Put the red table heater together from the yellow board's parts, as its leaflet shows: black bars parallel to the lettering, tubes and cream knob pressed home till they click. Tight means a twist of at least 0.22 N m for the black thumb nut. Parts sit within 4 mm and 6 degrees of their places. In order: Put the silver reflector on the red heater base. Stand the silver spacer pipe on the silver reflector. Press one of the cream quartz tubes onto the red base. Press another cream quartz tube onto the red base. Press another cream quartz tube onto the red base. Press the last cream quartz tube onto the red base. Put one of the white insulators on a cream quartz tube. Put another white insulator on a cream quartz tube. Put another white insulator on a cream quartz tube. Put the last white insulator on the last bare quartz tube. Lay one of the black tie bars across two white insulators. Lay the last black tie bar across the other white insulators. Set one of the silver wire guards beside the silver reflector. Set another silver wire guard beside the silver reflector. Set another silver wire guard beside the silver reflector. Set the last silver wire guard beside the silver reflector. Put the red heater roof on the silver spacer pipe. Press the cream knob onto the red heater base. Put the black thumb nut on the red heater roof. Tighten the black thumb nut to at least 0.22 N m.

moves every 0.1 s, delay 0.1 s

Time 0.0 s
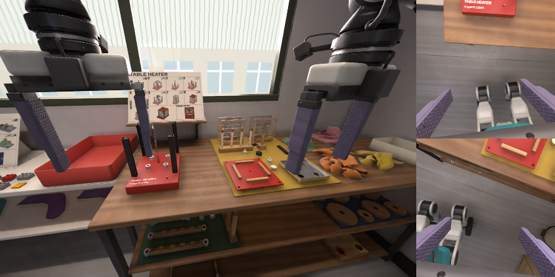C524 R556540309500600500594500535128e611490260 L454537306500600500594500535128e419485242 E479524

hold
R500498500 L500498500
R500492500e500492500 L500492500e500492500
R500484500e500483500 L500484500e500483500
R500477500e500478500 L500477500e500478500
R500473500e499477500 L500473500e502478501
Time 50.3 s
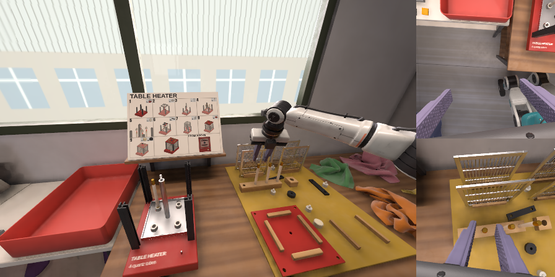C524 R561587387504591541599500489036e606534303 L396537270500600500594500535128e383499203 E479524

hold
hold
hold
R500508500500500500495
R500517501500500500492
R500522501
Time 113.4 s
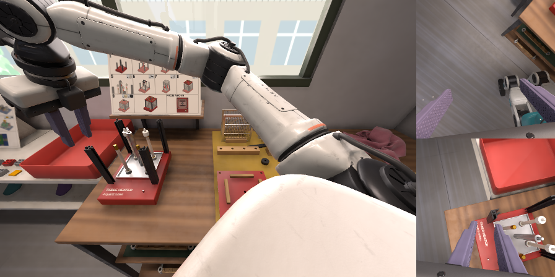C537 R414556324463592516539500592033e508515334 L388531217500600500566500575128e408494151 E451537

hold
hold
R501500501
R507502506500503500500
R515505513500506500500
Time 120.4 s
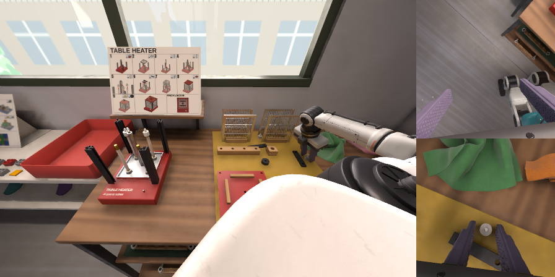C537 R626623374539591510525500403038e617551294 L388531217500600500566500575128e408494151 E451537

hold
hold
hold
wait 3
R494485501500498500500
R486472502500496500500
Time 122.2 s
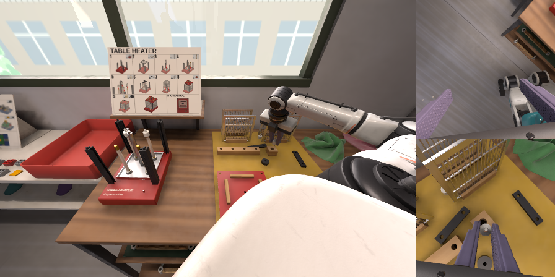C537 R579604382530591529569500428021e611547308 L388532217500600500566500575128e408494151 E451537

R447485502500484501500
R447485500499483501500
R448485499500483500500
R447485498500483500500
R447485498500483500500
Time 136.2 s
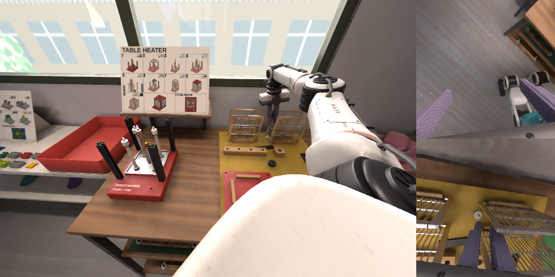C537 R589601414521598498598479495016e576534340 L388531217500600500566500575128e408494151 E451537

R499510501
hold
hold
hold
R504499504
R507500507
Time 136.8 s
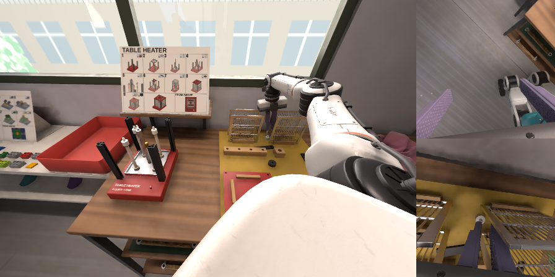C537 R589607415521598499598479495016e576536340 L388531217500600500566500575128e408494151 E451537

R504506506
R501513502
R501517500
R500518500
R503522500
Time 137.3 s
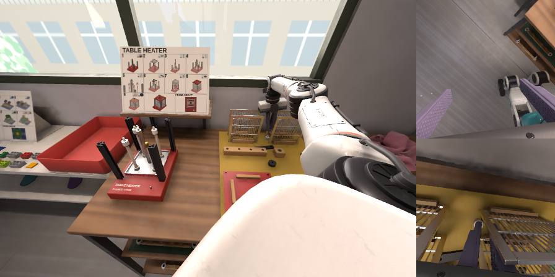C537 R590610417518598500598482495016e571538343 L388532217500600500566500575128e408494152 E451537

R505524500498500495484
R508523498
hold
hold
R512520497
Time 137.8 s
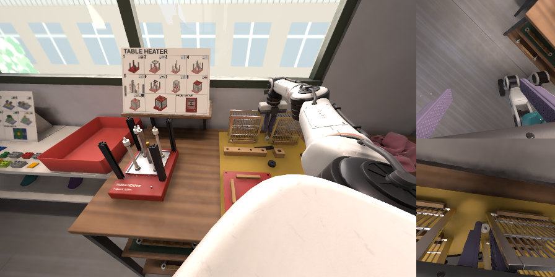C536 R588612419511599503599490494016e573539344 L388532217500600501566499575128e408495152 E451537

hold
hold
hold
R512520496495500488516
hold
hold
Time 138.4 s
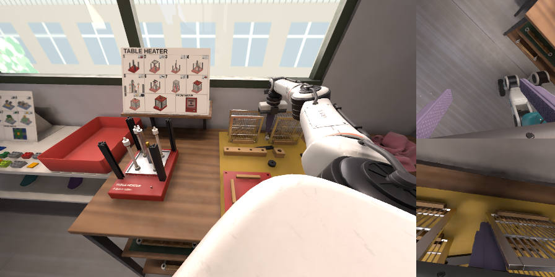C536 R588612419510599504599490494000e573539344 L388532217500600501566499575128e408495152 E451537

hold
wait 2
R512516497
R512510497
R511501497
R509490497
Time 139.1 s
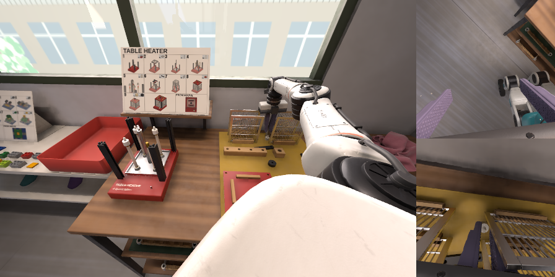C537 R589612418512599503599488494016e573539343 L388532217500600500566500575128e408494152 E451537

R505483498
R501481499
R500488499
hold
R501500500
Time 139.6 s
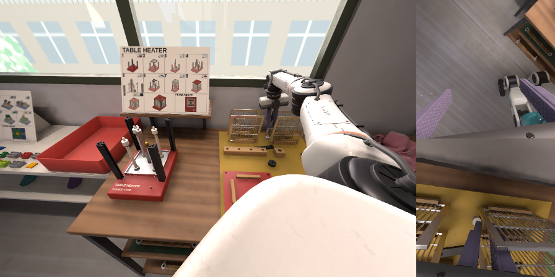C537 R591604417520598500598480495016e572536342 L388531217500600500566500575128e408494151 E451537

hold
hold
R496505493499500500500
R492509488
R495513491
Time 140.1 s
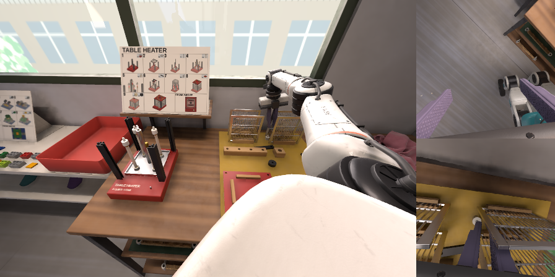C537 R590605416521598499598479495016e573536342 L388531217500600500566500575128e408494151 E451537

R498516497
R499518500
R499518501
R500516500
R500513500
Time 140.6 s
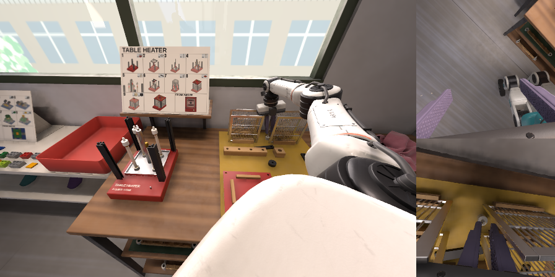C537 R589614414521598498598479495016e577538340 L388531217500600500566500575128e408494151 E451537

R500507500
hold
hold
R501500500500500500484
hold
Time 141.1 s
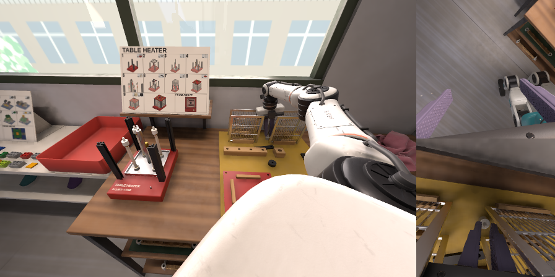C537 R589617414521598498598479495016e576539340 L388531217500600500566500575128e408494151 E451537

hold
hold
hold
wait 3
R500500500500500500516
hold
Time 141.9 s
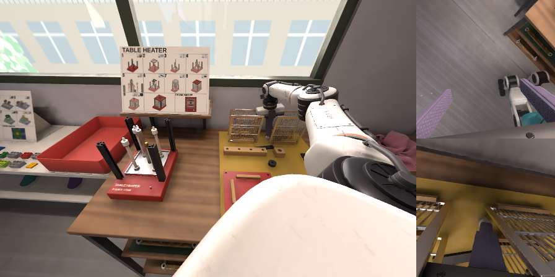C537 R589617414521598498598479495000e576539340 L388531217500600500566500575128e408494151 E451537

hold
hold
hold
hold
R500497500
R500490500
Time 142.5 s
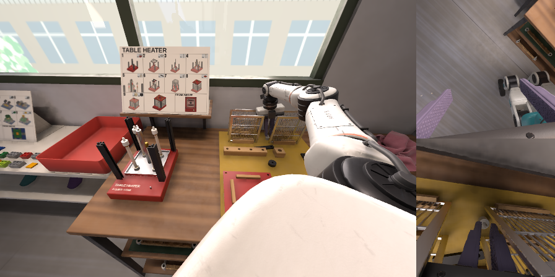C537 R589617414521598498598479495016e576539340 L388531217500600500566500575128e408494151 E451537

R500483500
R499476500
R499476500
R500482500
R501490499
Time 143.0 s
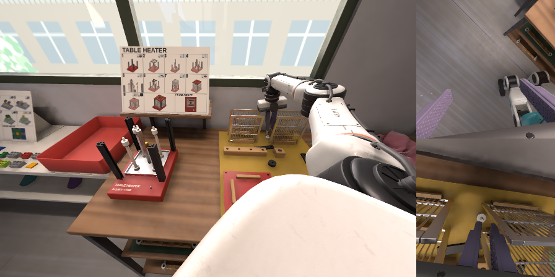C537 R589606414520598499598480495016e578536340 L388531217500600500566500575128e408494151 E451537

R500496500
hold
hold
hold
R499509500
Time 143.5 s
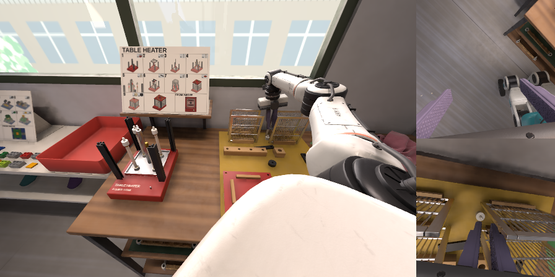C537 R589604414521598498598479495016e578536340 L388531217500600500566500575128e408494151 E451537

R499518500501499500500
R499522500
R500521500500500500500
R500518500
R500514500
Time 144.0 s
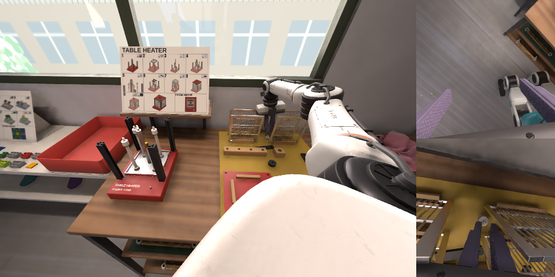C537 R588614414521598499598479496016e578538340 L388531217500600500566500575128e408494151 E451537

R500508500
hold
hold
R500500500500500500484
R500500500
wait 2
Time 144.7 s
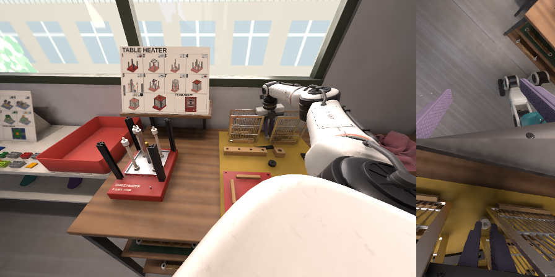C537 R588617414521598499598479495016e577539340 L388531217500600500566500575128e408494151 E451537

hold
hold
hold
hold
R500500500500500500516
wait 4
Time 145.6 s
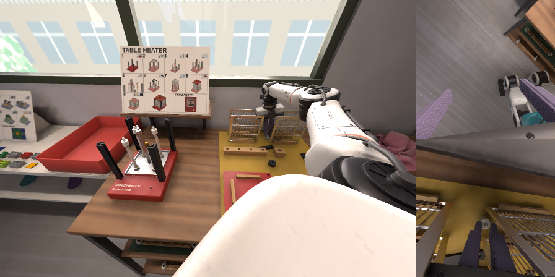C537 R588617414521598499598479495016e577539340 L388531217500600500566500575128e408494151 E451537

hold
R500496500
R500490500
R500483500
R500476500e503490498 Le500500500
R500476499
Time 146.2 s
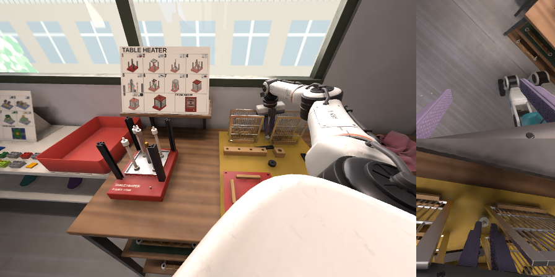C537 R588613414521598499598479495016e578538340 L388531217500600500566500575128e408494151 E451537

R500482499
R501490500
hold
hold
hold
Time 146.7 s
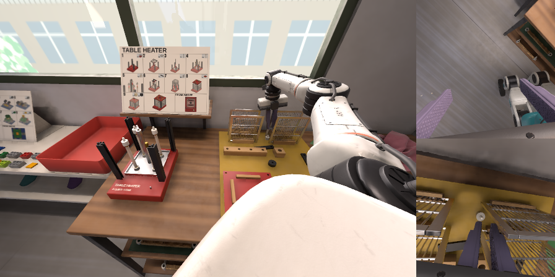C537 R589605414521598499598479495016e579535339 L388531217500600500566500575128e408494151 E451537

R500509500
R500518501
R500521501
R500520500
R500518500
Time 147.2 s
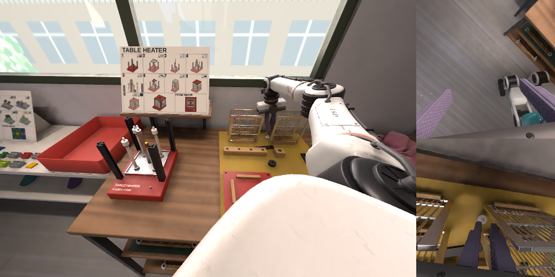C537 R589611414521598499598479495016e578537340 L388531217500600500566500575128e408494151 E451537

R500514500
R499508501
hold
R500500500
R501500500500500500484
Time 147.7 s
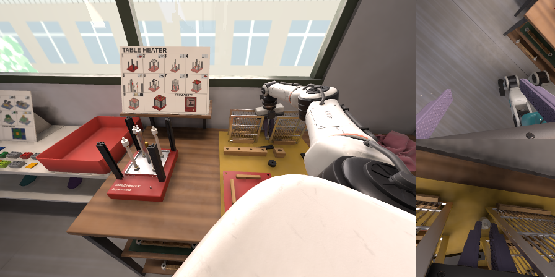C537 R588617414521598499598479495016e576539340 L388531217500600500566500575128e408494151 E451537

hold
hold
hold
hold
hold
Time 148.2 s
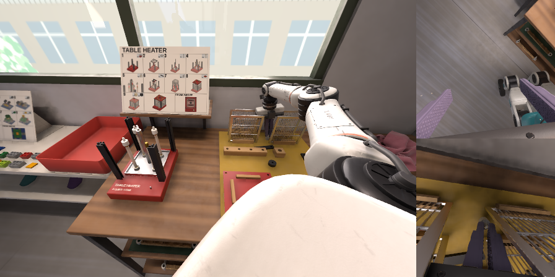C537 R588617414521598499598479495000e576539340 L388531217500600500566500575128e408494151 E451537

hold
hold
R500500500500500500516
hold
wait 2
R500496500
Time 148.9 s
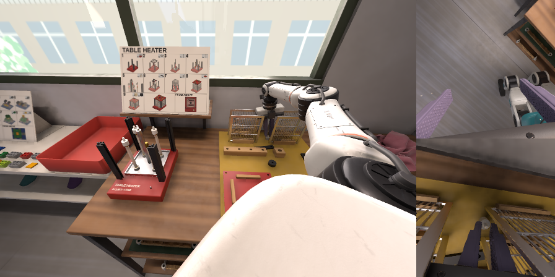C537 R589617414521598499598479495016e576539340 L388531217500600500566500575128e408494151 E451537

R500490500
R500482499
R500476499
R500476500
R500482500
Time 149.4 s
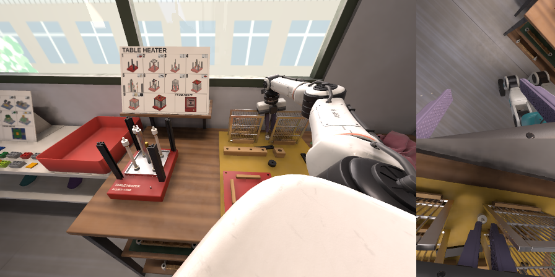C537 R588608414521598499598479496016e578537340 L388531217500600500566500575128e408494151 E451537

R500489500
hold
hold
hold
R500507499
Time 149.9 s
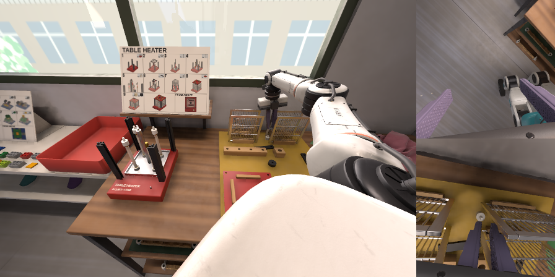C537 R588604414521598499598479495016e578536339 L388531217500600500566500575128e408494151 E451537

R501514499
R501517500500501500500
R500516500
R500515500
R500515500
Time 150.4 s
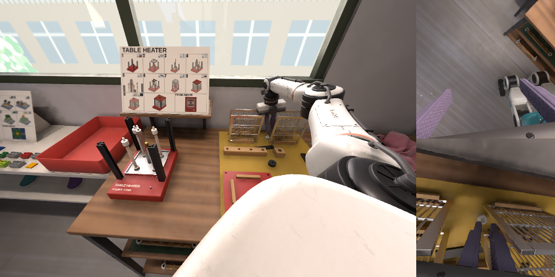C537 R589612413521598499598479495016e578538340 L388531217500600500566500575128e408494151 E451537

R500513500
R500510500
R499506500
hold
hold
